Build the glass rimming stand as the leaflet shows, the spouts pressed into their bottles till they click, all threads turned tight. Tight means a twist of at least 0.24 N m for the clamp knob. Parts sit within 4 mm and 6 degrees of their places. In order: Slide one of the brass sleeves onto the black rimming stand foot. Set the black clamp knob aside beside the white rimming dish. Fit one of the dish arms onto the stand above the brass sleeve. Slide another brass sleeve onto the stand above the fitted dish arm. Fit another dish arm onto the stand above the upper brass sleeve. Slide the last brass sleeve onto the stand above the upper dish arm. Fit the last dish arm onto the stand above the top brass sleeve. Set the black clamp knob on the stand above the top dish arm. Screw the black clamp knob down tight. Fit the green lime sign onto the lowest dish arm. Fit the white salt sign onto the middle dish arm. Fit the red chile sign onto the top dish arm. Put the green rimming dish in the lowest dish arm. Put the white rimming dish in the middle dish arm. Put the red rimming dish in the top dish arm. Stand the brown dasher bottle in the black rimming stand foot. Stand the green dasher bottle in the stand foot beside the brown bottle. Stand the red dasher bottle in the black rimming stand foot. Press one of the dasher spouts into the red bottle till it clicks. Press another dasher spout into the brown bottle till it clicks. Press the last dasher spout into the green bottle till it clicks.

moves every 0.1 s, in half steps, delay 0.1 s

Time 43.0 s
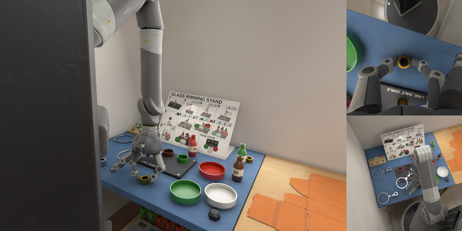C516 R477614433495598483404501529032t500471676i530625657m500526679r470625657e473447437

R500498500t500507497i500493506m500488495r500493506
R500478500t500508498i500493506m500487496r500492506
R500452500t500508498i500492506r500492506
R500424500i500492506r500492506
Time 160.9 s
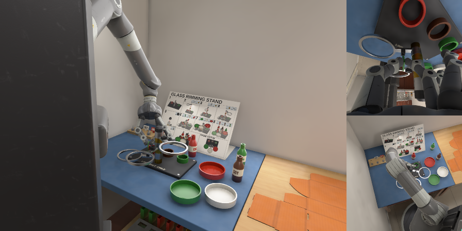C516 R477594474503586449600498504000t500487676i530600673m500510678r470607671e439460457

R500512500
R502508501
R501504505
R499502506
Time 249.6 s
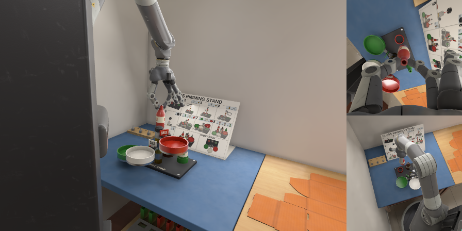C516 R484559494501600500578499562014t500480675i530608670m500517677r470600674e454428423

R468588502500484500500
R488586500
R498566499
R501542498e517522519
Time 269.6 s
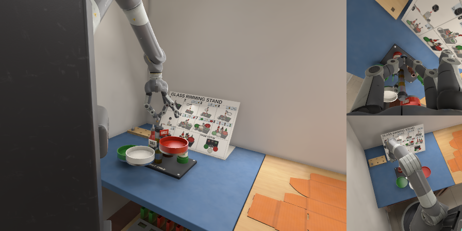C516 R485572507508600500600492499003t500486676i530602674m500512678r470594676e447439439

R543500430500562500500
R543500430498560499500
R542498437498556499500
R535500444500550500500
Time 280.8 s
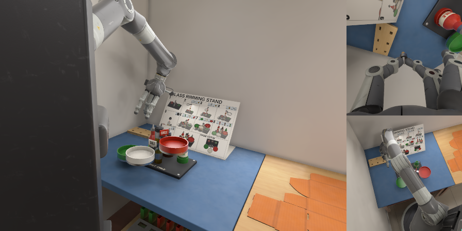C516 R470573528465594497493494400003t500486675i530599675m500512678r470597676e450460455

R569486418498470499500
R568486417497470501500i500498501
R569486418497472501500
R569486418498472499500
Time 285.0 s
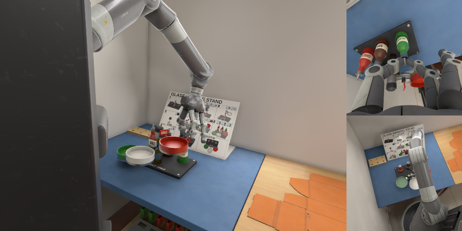C516 R516582474478594473555489417003t500488674i530595677m500514678r470595676e471455445

R499498497
R499488497
R501480498
R500482500
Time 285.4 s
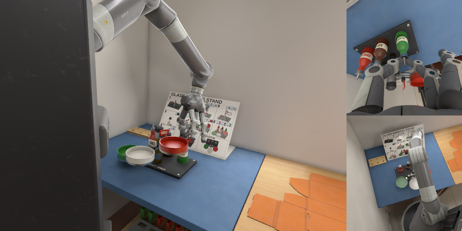C516 R516580473478594473555489418003t500486675i530595677m500513678r470595676e470454444

hold
hold
hold
hold
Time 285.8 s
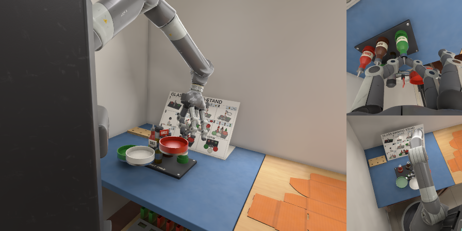C516 R516578473478594473555489418003t500486675i530595677m500512678r470595676e470453444

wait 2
R500504500
R500510500
R500512500
R500512500t500505498m500492497
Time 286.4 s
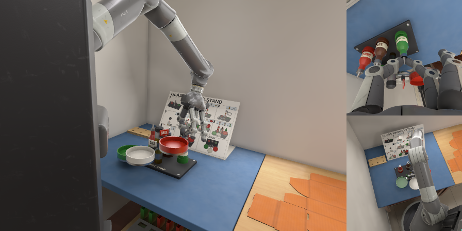C516 R516580473478594472555489418003t500486675i530595677m500512678r470595676e470454445

Rt500502499m500497499
Rt500499500m500501500
Rt500497500m500502500
Rt500496500m500503500
Rt500495500m500504500
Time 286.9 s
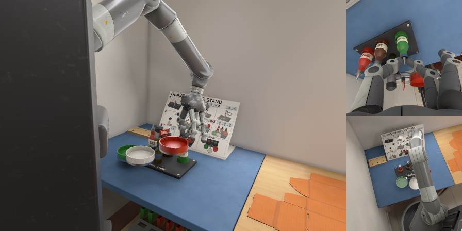C516 R516581473478594472555489418008t500484675i530595677m500515678r470595676e470455445

Rt500495501i500514492m500504500r500514493
Ri500517491r500517491
R501490498i500519489r500517490
R502472497i500514490r500516489
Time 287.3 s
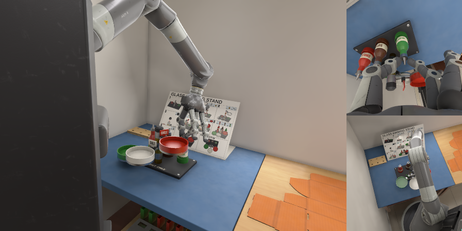C516 R516580473478594472555489418016t500480676i530612667m500519678r470610668e470454444

R507454488504500498500i500507494r500513490
R517438471510502492500t500499500i500505496r500510492
R529430452513502489500t500493500i500505495m500507500e485426440
R535432441515502486500t500484500m500515500e486426429
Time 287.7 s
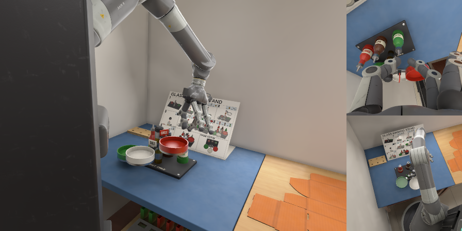C516 R520568467483596479554491416019t500478676i530617663m500520678r470623658e467442436

R538436436515502486500t500482500i500505496m500518500
R538438436515502486500t500486500i500504497
R538440439516500484500
R535444444515500486500i500505496
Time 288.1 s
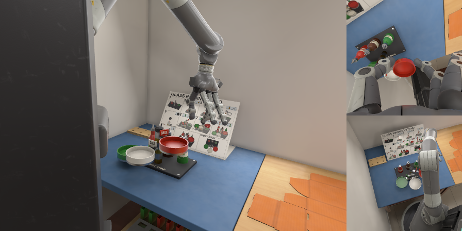C516 R529554454494600492553497415053t500461676i530620661m500537679r470624657e463428419

R527454454513500489500i500505496
R518470469509500493500
R510484483
R506494494501502498500
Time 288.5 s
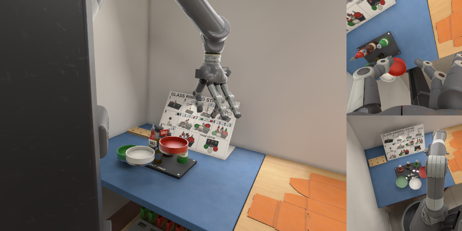C516 R534547446500600500553500415055t500460676i530624657m500538678r470624657e461423410

R503498499
hold
hold
hold
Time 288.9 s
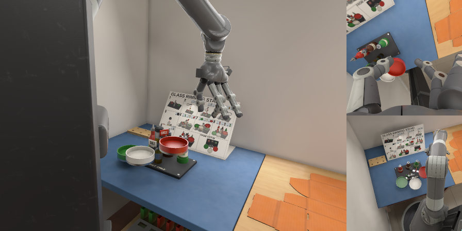C516 R534546446500600500552500415055t500460676i530625657m500538678r470624657e460422409

hold
hold
hold
hold
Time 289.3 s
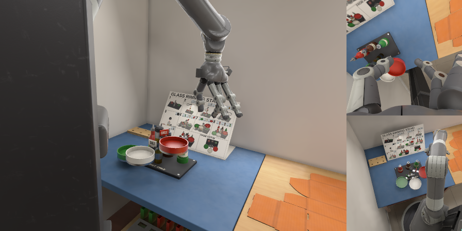C516 R534546446500600500552500415055t500460676i530625657m500538678r470624657e460422410

hold
hold
hold
hold
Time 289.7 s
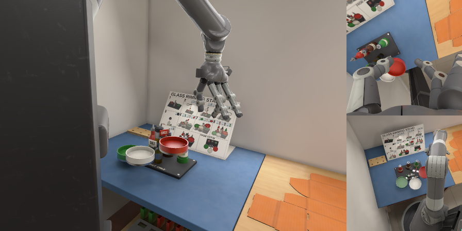C516 R534546446500600500552500415055t500460676i530625657m500538678r470624657e460422410

done
